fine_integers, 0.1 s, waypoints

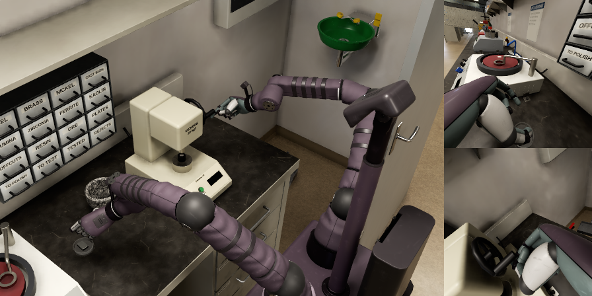R 667 -234 290, 52 70 -49, 68 -69 -26, 0, tips 22 46 89, 16 43 140, 6 35 80, -9 32 70, -22 32 63. L 734 364 150, 66 -6 -75, -9 -100 0, 31, tips 15 -9 140, 15 -74 140, 7 -35 80, -9 -32 70, -22 -31 62. Camera -301 1006 1445, 46 -62 -64, -79 -62 3
66693,-23428,29047,-21895,-7168,-10934,0,2218,4640,8916,1575,4298,14043,632,3536,7963,-887,3178,7038,-2230,3161,6281,73381,36360,15016,29042,-1269,11044,3062,1489,-918,13971,1520,-7434,14042,657,-3526,7963,-894,-3228,6980,-2211,-3148,6249

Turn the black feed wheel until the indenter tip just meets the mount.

66613,-23372,31550,-21869,-7176,-10941,0,2171,4546,8917,1517,4153,14034,628,3521,7956,-889,3179,7027,-2200,3197,6275,73392,36338,15003,29012,-1275,11103,3054,1493,-907,13970,1536,-7468,14040,658,-3483,7919,-895,-3241,6895,-2218,-3142,6186
